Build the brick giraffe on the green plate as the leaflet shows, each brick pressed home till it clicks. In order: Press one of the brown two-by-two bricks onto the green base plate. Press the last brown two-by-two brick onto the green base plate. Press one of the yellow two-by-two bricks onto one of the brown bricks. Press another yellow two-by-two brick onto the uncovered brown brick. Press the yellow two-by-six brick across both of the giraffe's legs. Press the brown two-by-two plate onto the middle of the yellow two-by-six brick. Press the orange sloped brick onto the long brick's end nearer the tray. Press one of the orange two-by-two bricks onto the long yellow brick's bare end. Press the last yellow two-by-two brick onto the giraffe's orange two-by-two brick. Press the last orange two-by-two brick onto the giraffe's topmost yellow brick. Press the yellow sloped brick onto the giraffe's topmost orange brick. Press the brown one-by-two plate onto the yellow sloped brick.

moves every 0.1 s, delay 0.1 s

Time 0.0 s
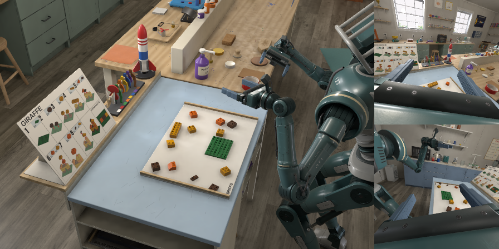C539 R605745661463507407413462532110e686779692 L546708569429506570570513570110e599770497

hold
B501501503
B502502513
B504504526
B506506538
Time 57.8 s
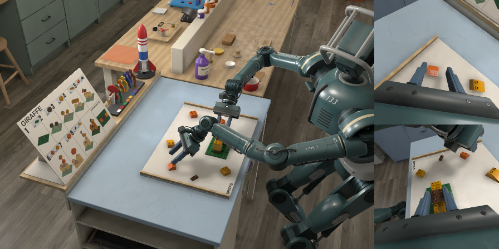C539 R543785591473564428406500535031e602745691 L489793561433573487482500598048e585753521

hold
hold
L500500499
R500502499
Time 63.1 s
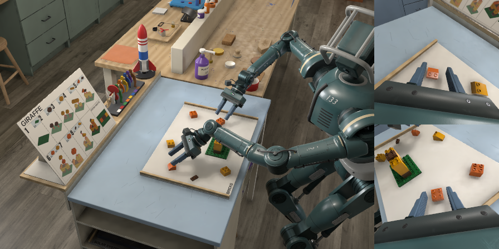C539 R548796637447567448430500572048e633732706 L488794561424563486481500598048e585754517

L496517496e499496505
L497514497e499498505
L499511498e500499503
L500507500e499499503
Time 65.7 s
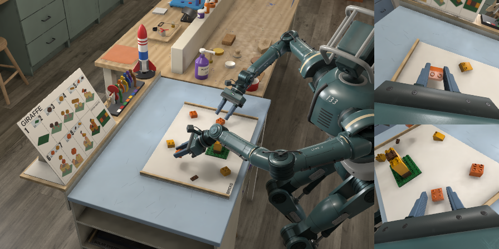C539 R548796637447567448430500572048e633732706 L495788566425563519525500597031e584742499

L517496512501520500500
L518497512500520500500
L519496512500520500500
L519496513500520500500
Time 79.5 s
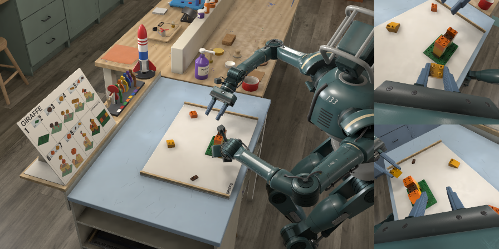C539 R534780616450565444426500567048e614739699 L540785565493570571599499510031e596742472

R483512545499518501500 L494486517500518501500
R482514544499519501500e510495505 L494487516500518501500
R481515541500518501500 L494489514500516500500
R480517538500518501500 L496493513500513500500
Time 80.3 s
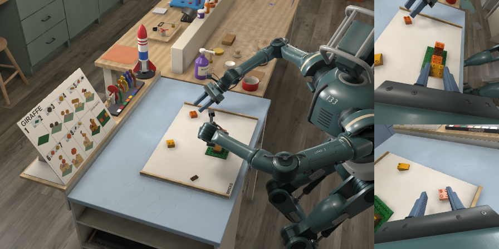C539 R519792648427563474466500594048e620739702 L536778577523569568595499469031e585741495

R495507504500504500500 L500501500
hold
hold
R500500500
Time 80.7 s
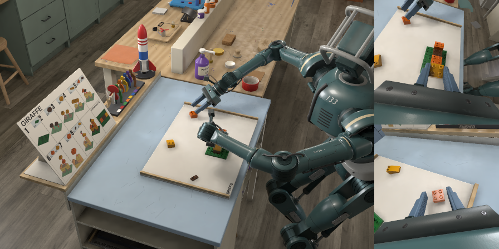C539 R516796650425563479473500596048e618742701 L536778577524570568595499467031e585741496

hold
L501500503
L502500507
L504501513
L506502518
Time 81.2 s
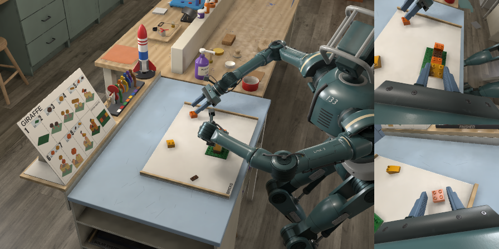C539 R516796650425563479473500596048e618742701 L537778579524570568595499468031e584741496

L506502518
L504503513
L502504507
L500504503
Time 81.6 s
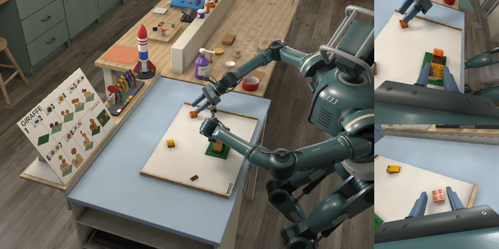C539 R516796650425563479473500596048e618742701 L539779585524570568595499468031e584741499

L499502502
L500502502
L502502502
hold
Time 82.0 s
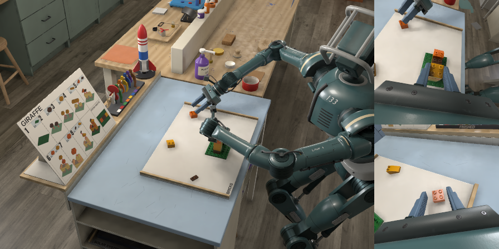C539 R516796650425563479473500596048e618742701 L539780586524569568595499468031e584742500

L501502499
L500502497
L499504497
L499508499499500500500
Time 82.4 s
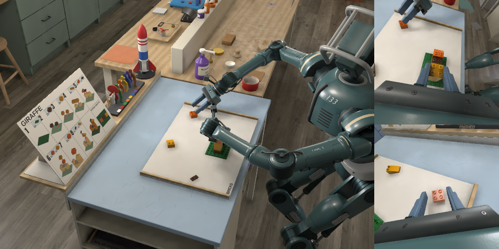C539 R516796650425563479473500596048e618742701 L539780586524569568595500468031e584742500

L499512500498500501500
L499515500
L499516500
hold
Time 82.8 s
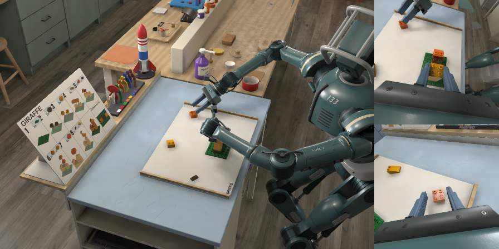C539 R517795650425563479473500596048e618741701 L539780586523569568594500467031e584742500

hold
hold
hold
R497505499 L500505499
R494511499 L500503500500500500500
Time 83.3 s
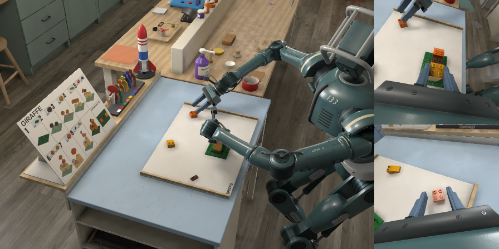C539 R516796650425563479473500596048e618742701 L539782586524570568594500467031e584743500

R494514498 L500501500e499495499
R496514498 L500500500e499496500
R497511499
R498508500
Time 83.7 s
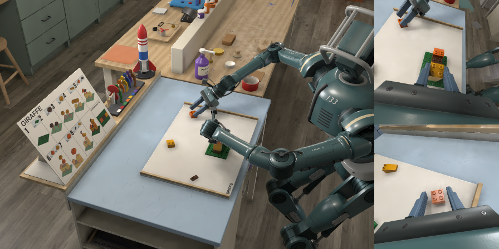C539 R514801650426563479473500596048e616744699 L539782586524569568594500467031e584742500

R499505500
R500503500
hold
hold
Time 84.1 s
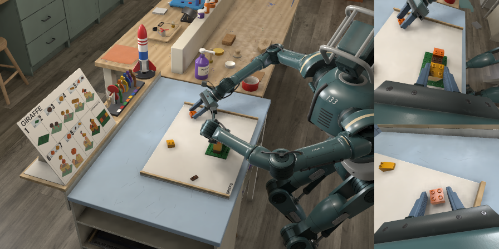C539 R514803650425563479473500596048e615745698 L539782586524570568594500467031e584742500

R500500500500500500460 L500500500500500500517
R500501500500500500460
R500500500500500500460
R500500500500500500463
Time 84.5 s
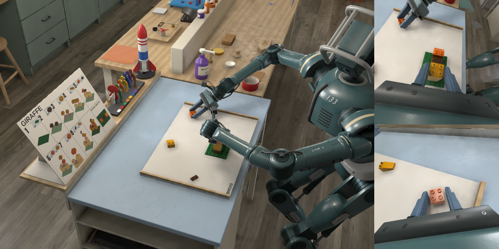C539 R514803650425563479473500596037e615745698 L539782586524570568594500467041e584742500

hold
hold
R500499500 L500499499
R501492498 L498497494
R503484495500499500500 L495494487
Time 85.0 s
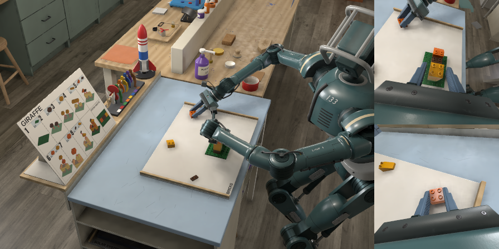C539 R514803650426563479473500596031e615745698 L539781586524570568594500467048e584742500

R507478485500494500500 L491492478500496500500
R512475475500488500500 L487491473500491500500
R516476466500483500500 L485494471500486500500
R519479461500481500500 L485499474501483500500
